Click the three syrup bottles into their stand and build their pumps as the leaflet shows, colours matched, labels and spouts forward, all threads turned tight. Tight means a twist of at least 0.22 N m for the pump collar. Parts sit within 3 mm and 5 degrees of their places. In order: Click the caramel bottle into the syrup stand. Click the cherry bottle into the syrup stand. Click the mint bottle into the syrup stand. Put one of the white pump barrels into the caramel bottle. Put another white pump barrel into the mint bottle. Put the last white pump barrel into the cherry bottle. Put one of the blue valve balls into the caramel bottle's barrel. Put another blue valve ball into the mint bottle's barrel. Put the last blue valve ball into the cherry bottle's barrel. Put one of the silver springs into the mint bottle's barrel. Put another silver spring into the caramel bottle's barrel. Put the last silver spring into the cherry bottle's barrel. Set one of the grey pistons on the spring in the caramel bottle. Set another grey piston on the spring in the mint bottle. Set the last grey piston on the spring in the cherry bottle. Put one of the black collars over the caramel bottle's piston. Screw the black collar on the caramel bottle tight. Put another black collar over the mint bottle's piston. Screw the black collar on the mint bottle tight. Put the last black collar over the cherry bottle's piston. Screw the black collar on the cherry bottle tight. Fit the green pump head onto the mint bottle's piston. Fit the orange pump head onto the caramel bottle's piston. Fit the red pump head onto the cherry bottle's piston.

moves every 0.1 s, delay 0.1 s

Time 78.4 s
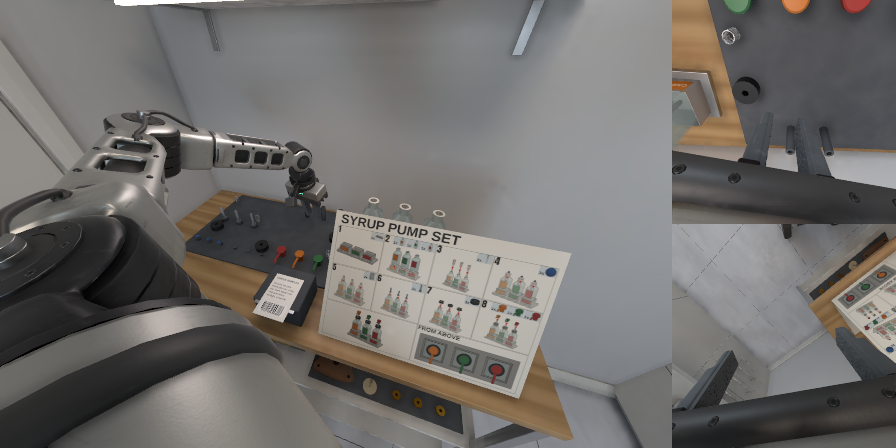C539 R608531239500600500428500570110e594485169 L477612396512598519414500552026e426533336 E544540

L477514506
L488507503
L494504501500500501500
L497502500
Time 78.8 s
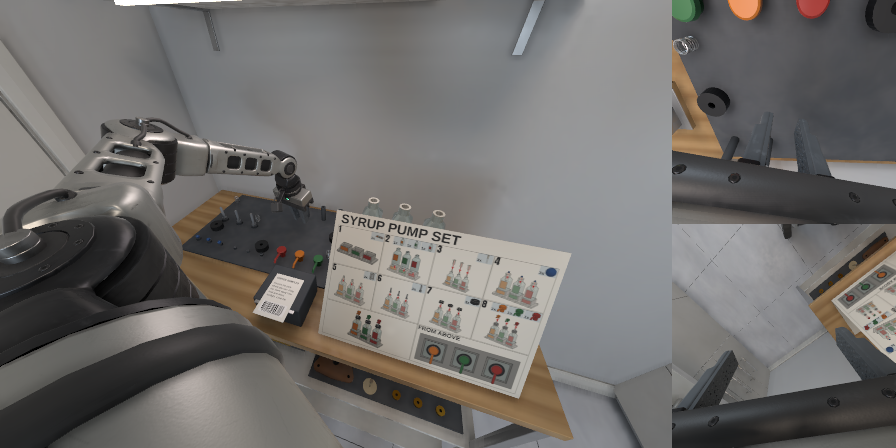C539 R608531239500600500428500570110e594485169 L470617398511598518415500552026e424534335 E544540

L499501500
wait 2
B500500501
B500500510
B500500527
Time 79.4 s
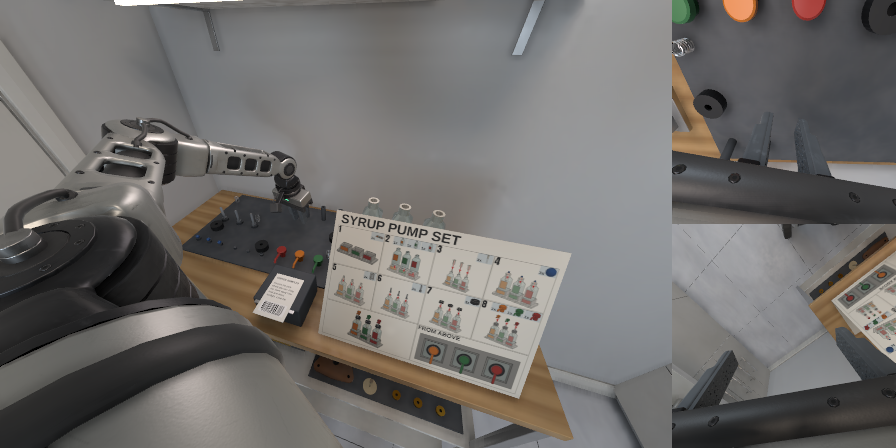C539 R608531240500600500428500570110e594485170 L469617398511598518415500552026e424534335 E544540

L498500501 B500500544
R499500501 B500500555
L499500500 B500500558
R500500501 B500500553
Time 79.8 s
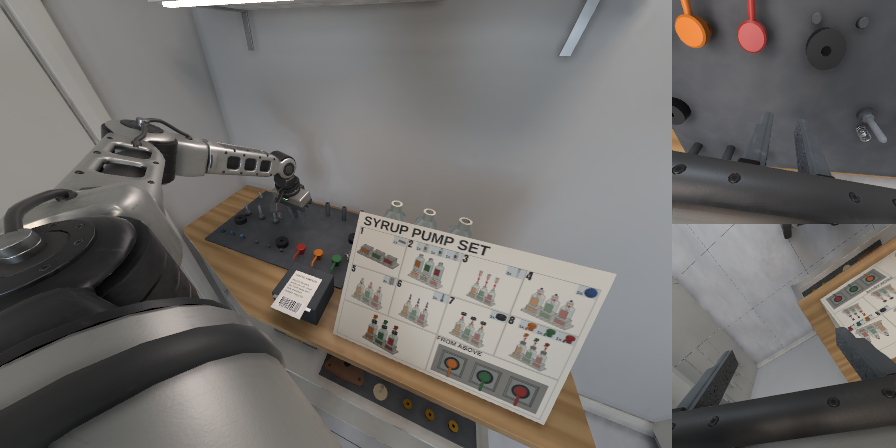C539 R608531240500600500428500570110e595485172 L469617398511598518415500552026e422534333 E544540

B500500541
B500500524
R500500499 L501500500
R501500498 L502500500
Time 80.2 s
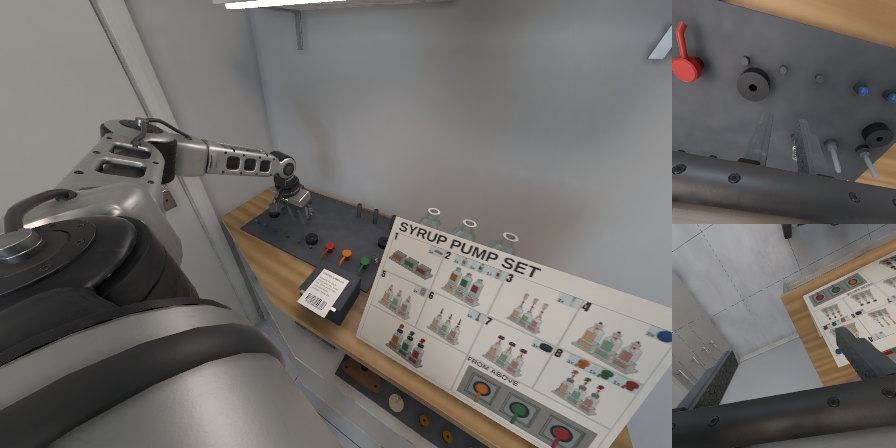C539 R608531240500600500428500570110e594484169 L469617398511598518415500552026e424534335 E544540

hold
hold
hold
hold
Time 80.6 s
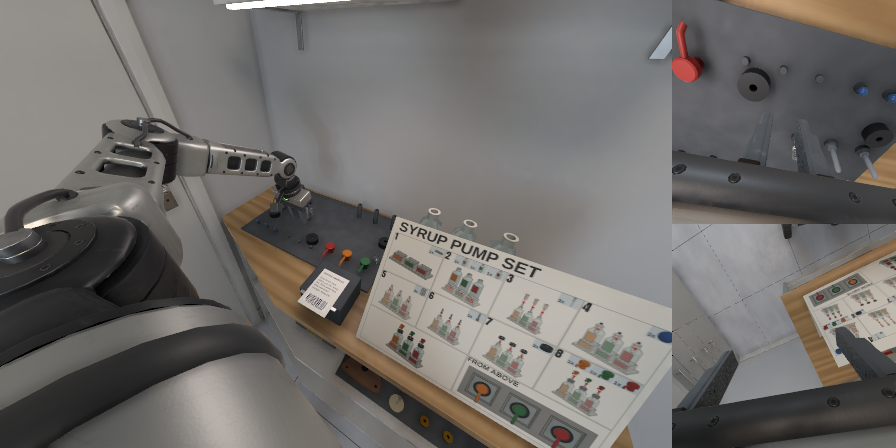C539 R608531239500600500428500570110e594485169 L469617398511598518415500552026e425534335 E544540

hold
L494502501
L485504504499501500500
L473506507498502501500
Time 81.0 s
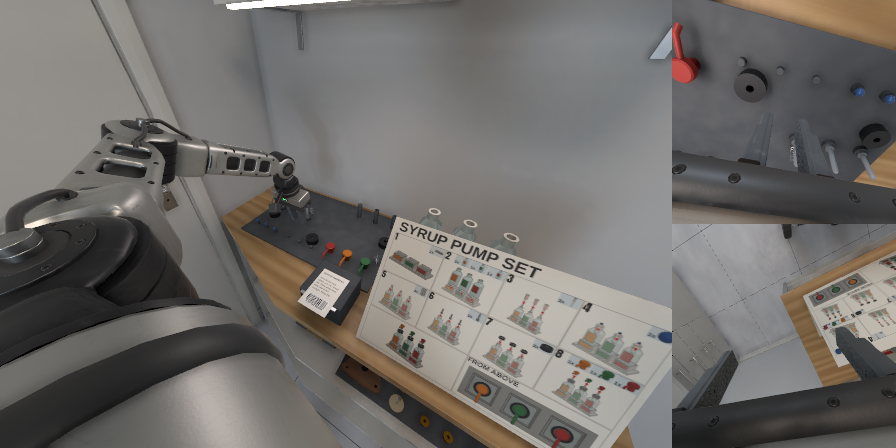C539 R608531240500600500428500570110e594485169 L466618399511598517415500553026e424534335 E544540

L464509508498502501500
L459511509498502501500
L460510510498502502500
L472507507498502502500
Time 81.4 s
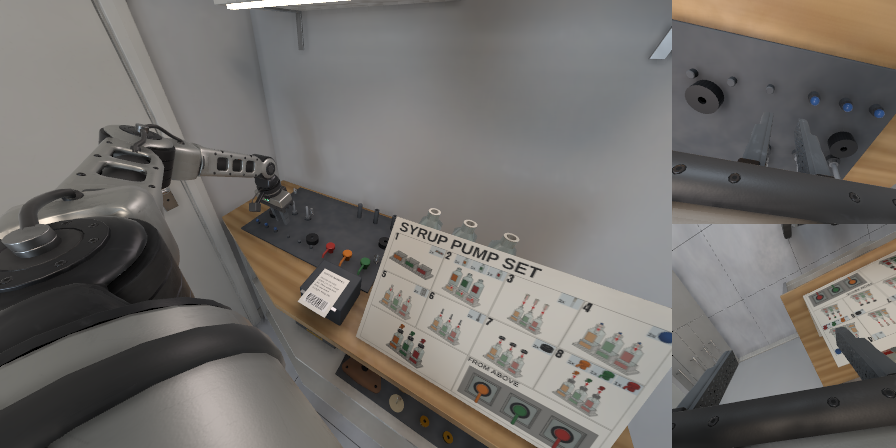C539 R608531239500600500428500570110e594485169 L449622403509599514417500556026e423536334 E544540

L485504504
L492502502
L495501501
hold
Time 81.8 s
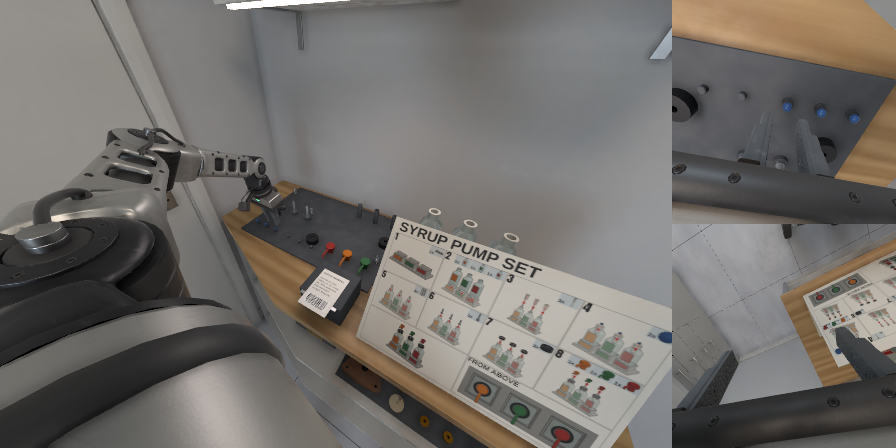C539 R608531239500600500428500570110e594485169 L445623404509599513417500557026e424537334 E544540

hold
hold
L500505501
L500510501
L501516501
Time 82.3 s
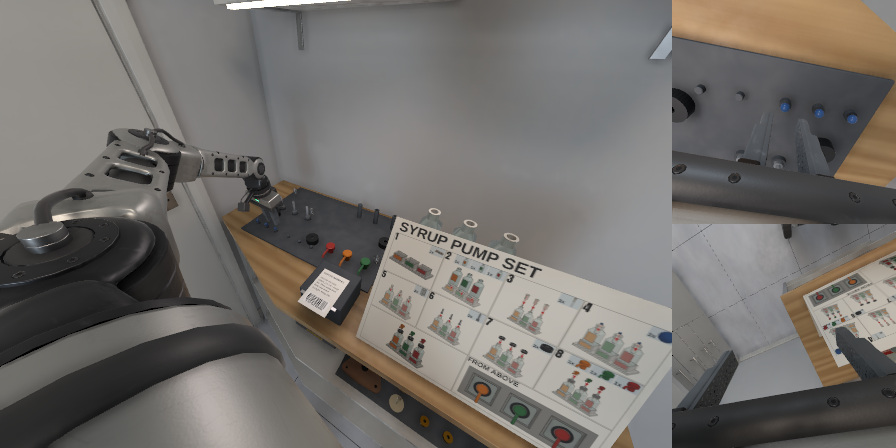C539 R608531239500600500428500570110e594485169 L444625404509599513418500557026e425538335 E544540

L501518501
L500515501
L500509500
hold
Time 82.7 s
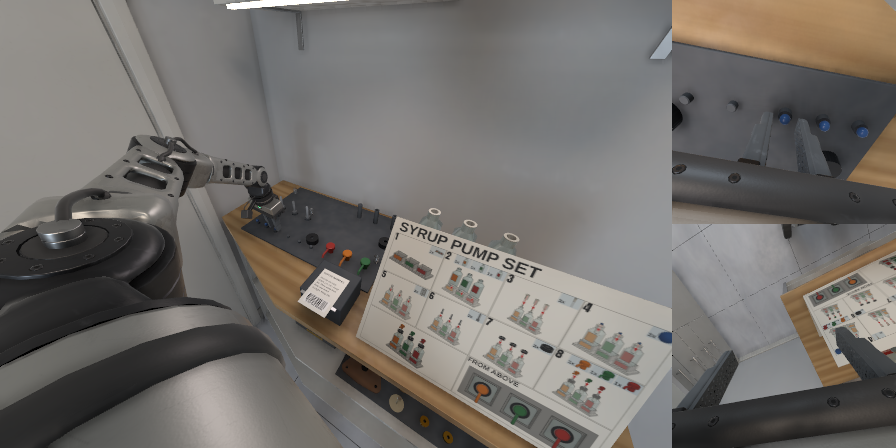C539 R608531239500600500428500570110e594485169 L444632405509599513417500556026e428541336 E544540

L500501500
L500500500500500500483
L500500500
hold
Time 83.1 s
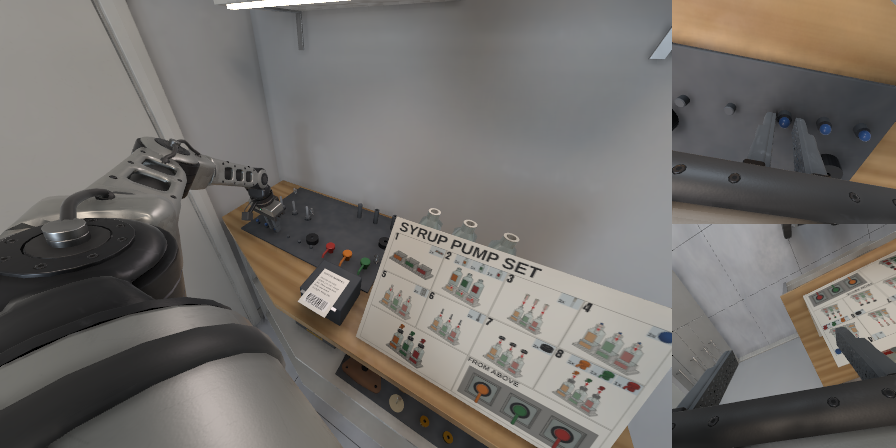C539 R608531239500600500428500570110e594485169 L445632405509599513417500557011e428541336 E544540

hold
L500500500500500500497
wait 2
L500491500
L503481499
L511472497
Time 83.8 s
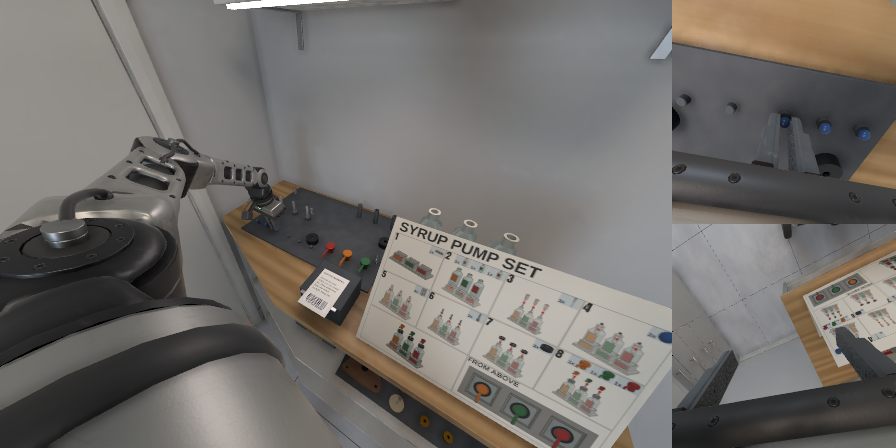C539 R608531239500600500428500570110e594485169 L445629404509599513417500556011e426539335 E544540

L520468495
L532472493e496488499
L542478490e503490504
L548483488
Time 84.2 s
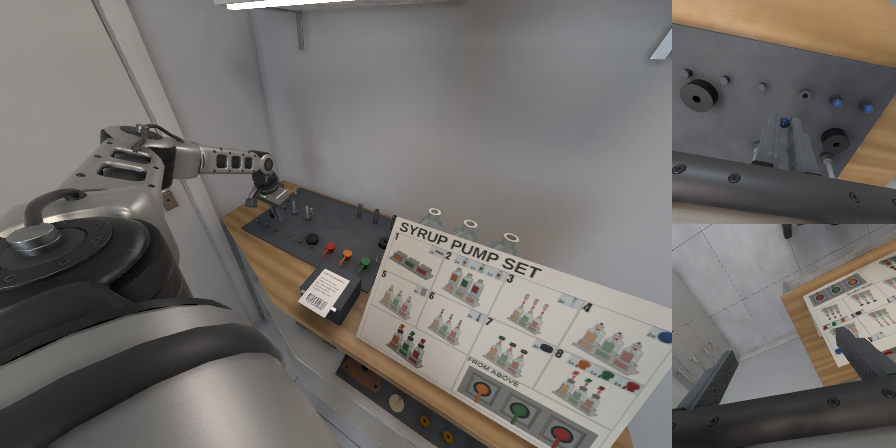C539 R608532240500600500428500570110e594485169 L454618403509599513417500556011e423535334 E544540

L550485488
L551485488
L551486488
Re499500500 L552486488e524493511
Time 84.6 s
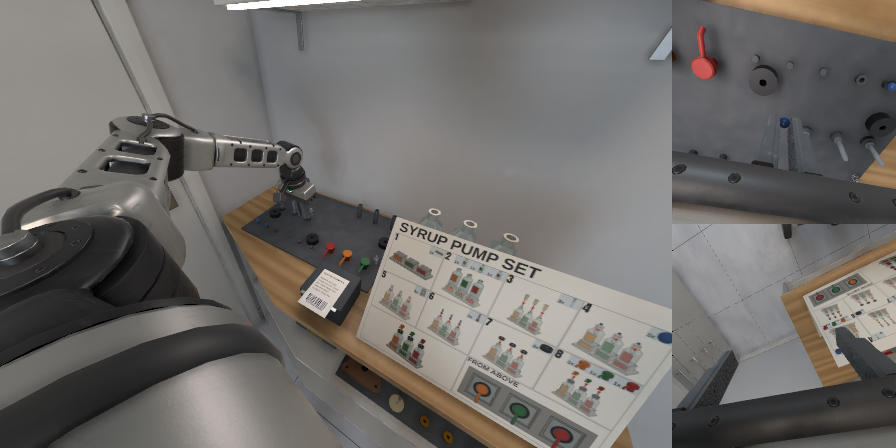C539 R608532239500600500428500570110e594485169 L478610397509599513417500556011e430532338 E544540

L551486487e527492511
L551485487e529492510
L551485487
L551486488
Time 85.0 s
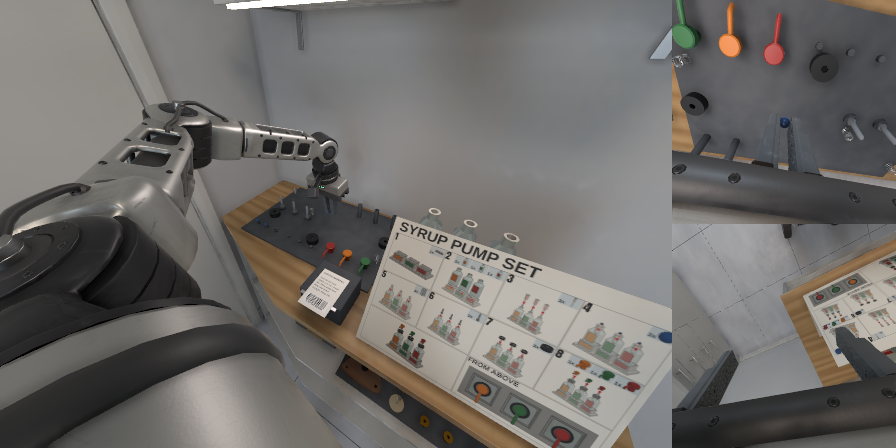C539 R608531240500600500428500570110e594484169 L498604392508599513417500556011e440529342 E544540

L551486488
L551486488
L551485488
L551485488e544491500
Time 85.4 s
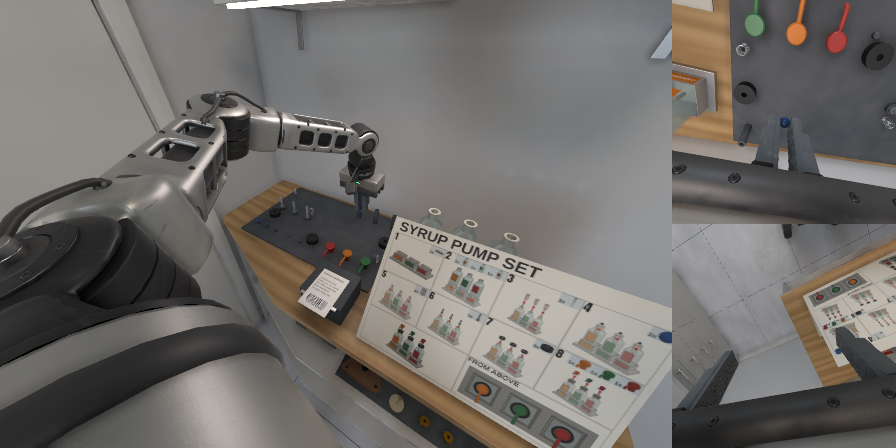C539 R608531240500600500428500570110e593484169 L524597386508599513417500556011e460526345 E544540

L551486488
L551485488
L551486487
L551486488
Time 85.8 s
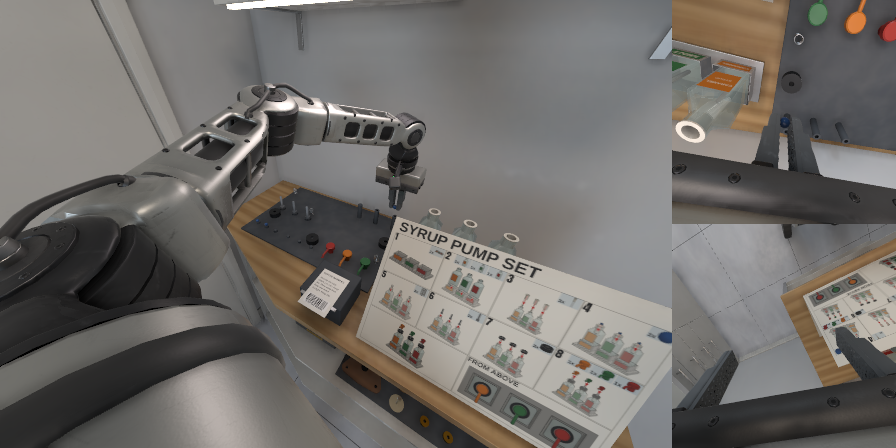C539 R608531240500600500428500570110e593484169 L544591381508599513417500556011e475524343 E544540

L547488488
L534492491
L520495496
L511497498
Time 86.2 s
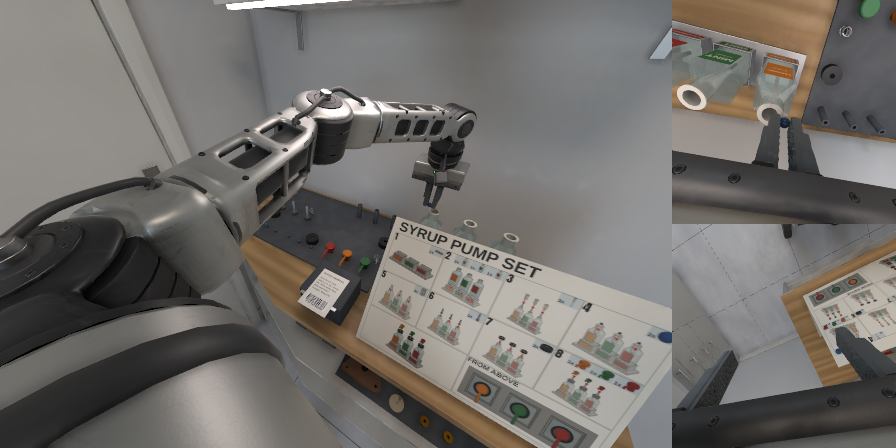C539 R608532240500600500428500570110e593484169 L564586376508599513417500556011e497526336 E544540

L507498499
L503499500
hold
hold
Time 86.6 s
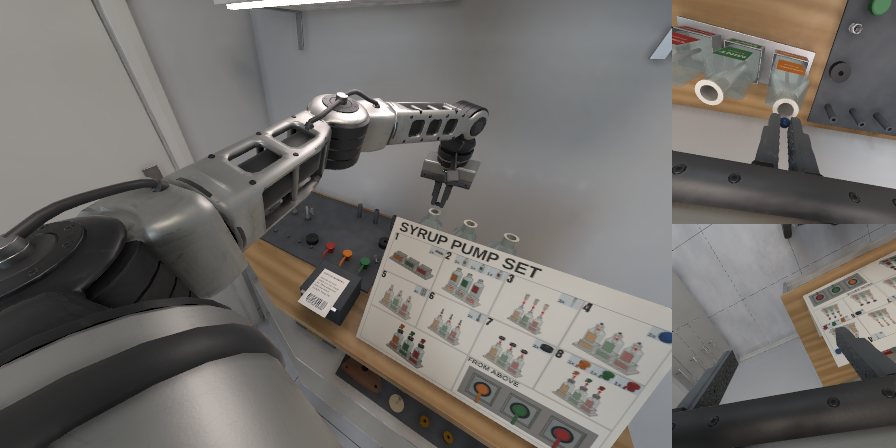C539 R608531240500600500428500570110e593484169 L567585375509599513418500557011e499526335 E544540

hold
hold
L500502500
L500505500
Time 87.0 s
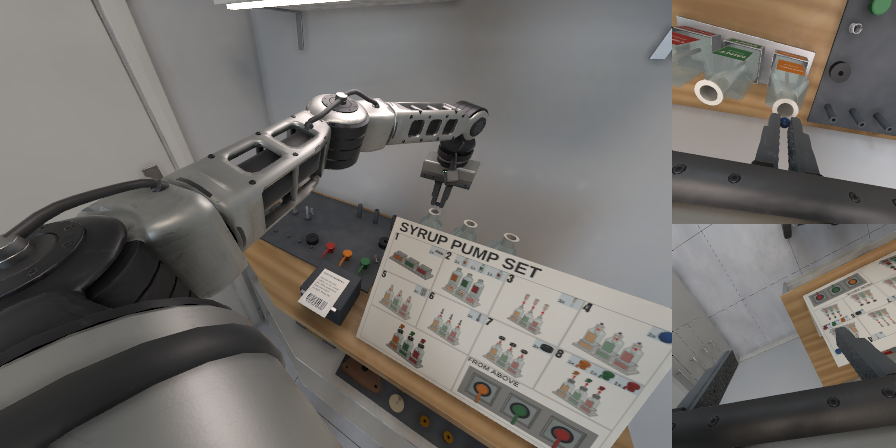C539 R608531240500600500428500570110e594485169 L567585375509599513417500556011e499526335 E544540

L499508500
L499510500
L500509500
L500506500
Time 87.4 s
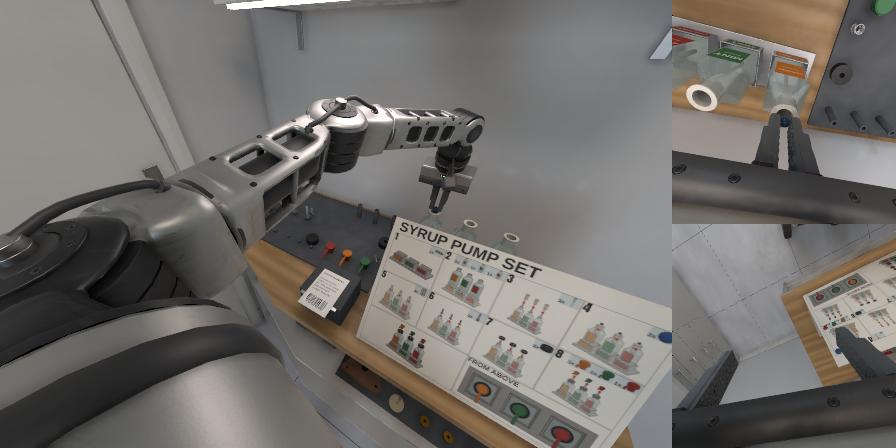C539 R608531239500600500428500570110e594484169 L567589376509599513417500556011e499528335 E544540

hold
L500501500500500500514
L500500500
hold
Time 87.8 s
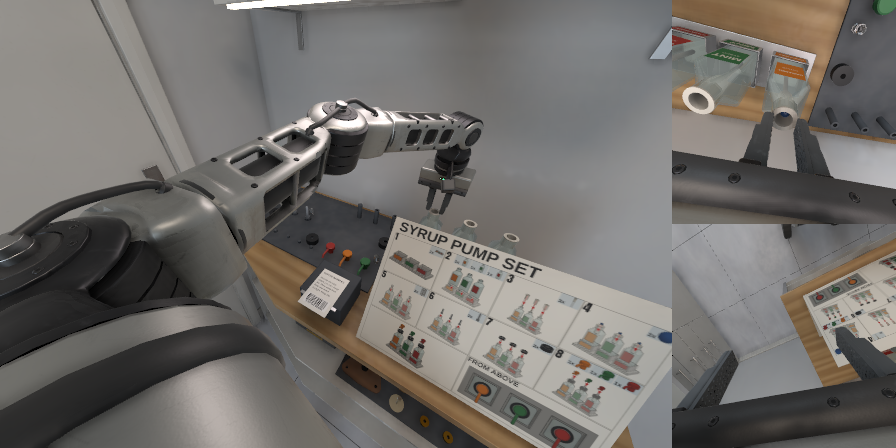C539 R608531239500600500428500570110e594485169 L567590376509599513417500557025e499528335 E544540

hold
hold
hold
L499492501e501493500
L496485501
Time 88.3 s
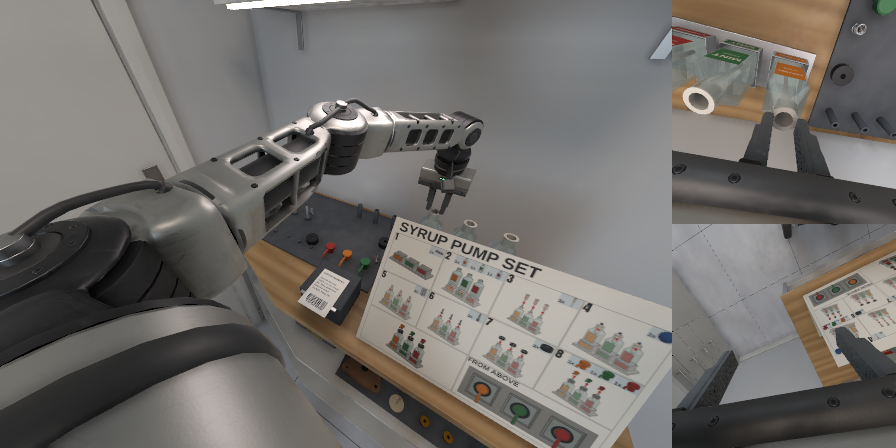C539 R608531239500600500428500570110e594484169 L567590376509599513417500556025e499528335 E544540

L488481503
L477484506500499500500
L466494510501498499500
L457506512501497499500
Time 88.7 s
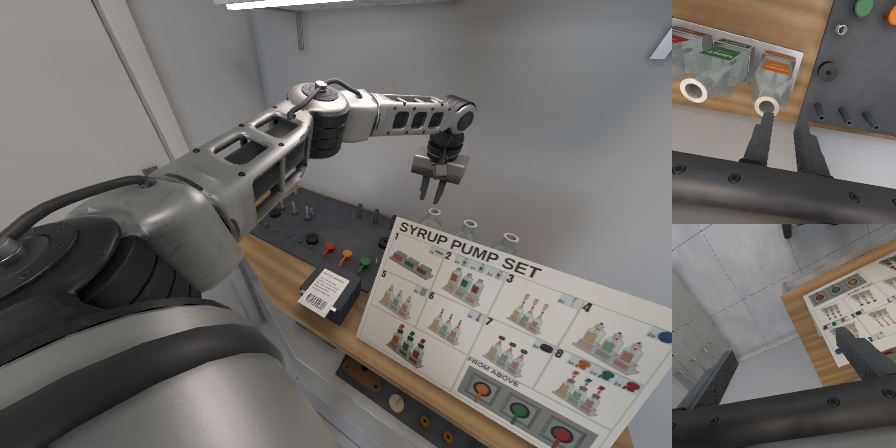C539 R608531240500600500428500570110e593485169 L557583378509599514417500555025e487522340 E544540

L452514513501497499500e452498513
L451516513501497499500
L451517513501497500500
L450517514501497500500
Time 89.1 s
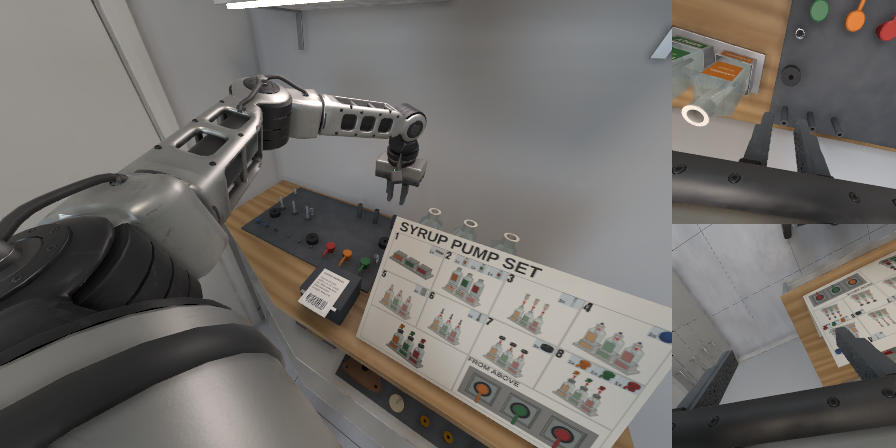C539 R608531239500600500428500570110e594484169 L535589384510598516414500551025e466523344 E544540

L450517514501497499500
L450517514501498499500e460505498
L450517514501498500500
L451516513501497500500
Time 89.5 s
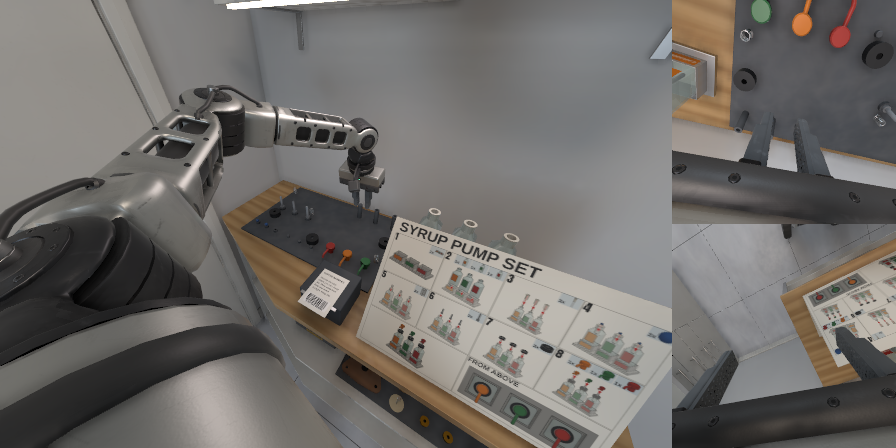C539 R608531240500600500428500570110e594485169 L513597390510598519412500548025e448526343 E544540

L450517513501497499500
L450517514502497499500
L450517514502497500500
L451517514501497500500
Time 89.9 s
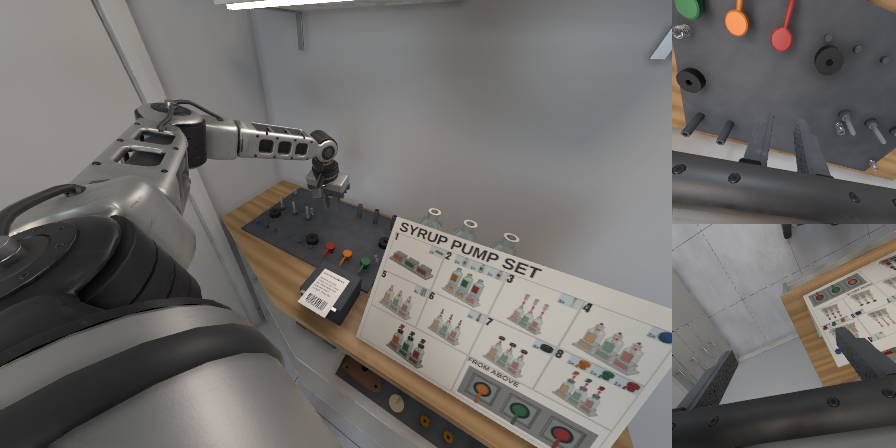C539 R608532239500600500428500570110e594485169 L491605396510597521410500544025e433530339 E544540

L451516514501497499500
L450516514502497499500
L449517514502497500500
L450517513501497500500
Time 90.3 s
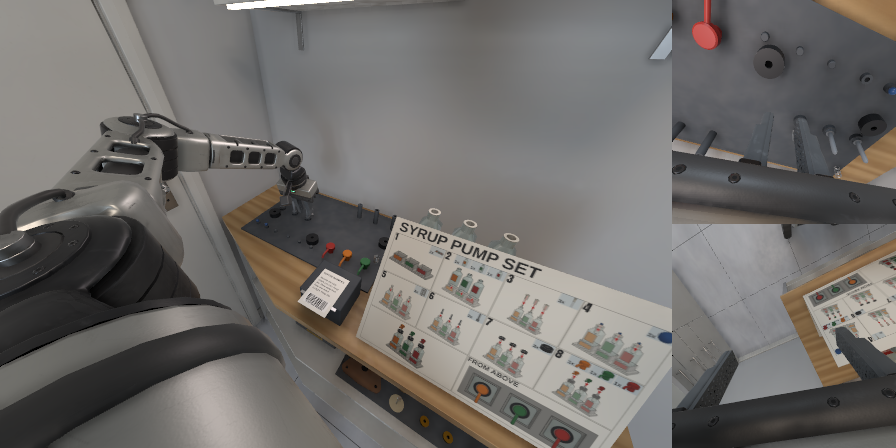C539 R608532239500600500428500570110e594485169 L471611401510597524408500540025e425533335 E544540

L451516513501497499500
L451516514502497499500
L451516514502497500500
L454515513501497500500
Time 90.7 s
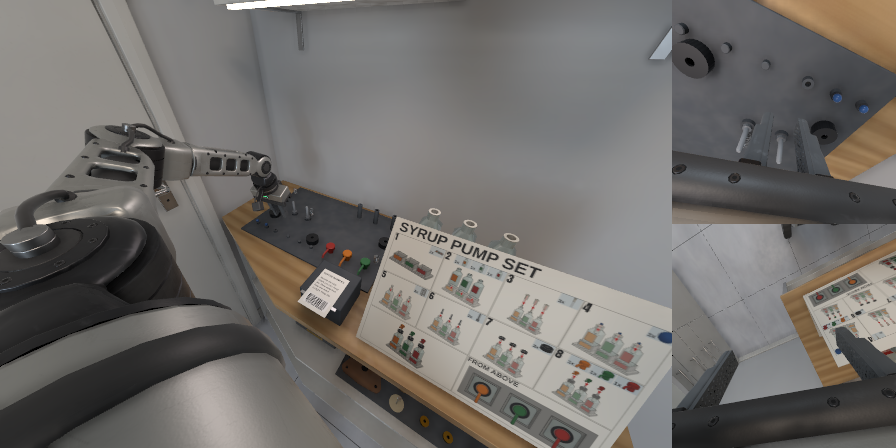C539 R608532239500600500428500570110e594485169 L446619408510596526407500536025e420536332 E544540

L466511509501498500500
L480507505
L490503503e503499503
L495502502
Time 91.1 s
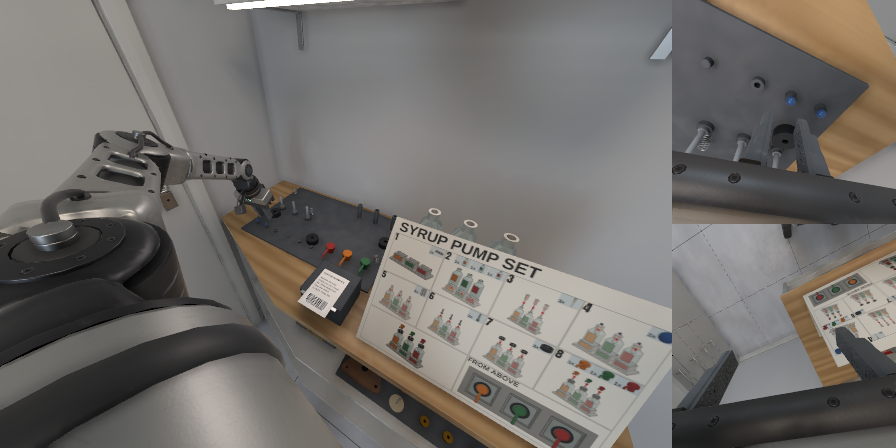C539 R608532239500600500428500570110e594485169 L436623411510596527406500534025e420537332 E544540

hold
L498501500500499500500
hold
hold
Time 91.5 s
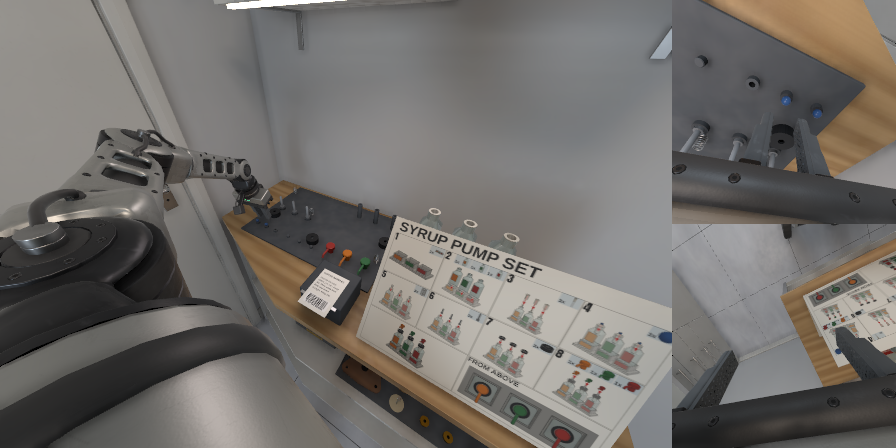C539 R608531239500600500428500570110e594484169 L435623411510596528406500533025e421537333 E544540

hold
L500505500
L500510499
L501515499
L501518500
